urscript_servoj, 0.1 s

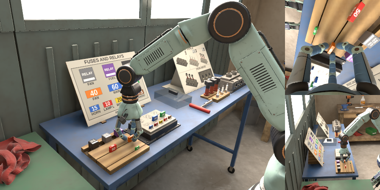R joints -4 21 97 -1 53 20, 474 37 38, -4 0 -100, 96 -26 -4, 25, tips 0 -21 146, 18 10 146, -18 10 146. Torso joints 186. Base. Camera 107 652 507, 43 -82 -38, -88 -48 4
servoj([-0.0736, 0.3730, 1.6960, -0.0121, 0.9239, 0.3460])
rq_move(210)
set_thumb([0.000, -0.021, 0.146])
set_index([0.018, 0.010, 0.146])
set_middle([-0.018, 0.010, 0.146])
set_torso([0.186])
set_base([0.000, 0.000, 0.0000])

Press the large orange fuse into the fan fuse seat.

servoj([-0.0737, 0.3718, 1.6971, -0.0122, 0.9230, 0.3459])
rq_move(224)
set_thumb([0.000, -0.016, 0.146])
set_index([0.014, 0.008, 0.146])
set_middle([-0.014, 0.008, 0.146])
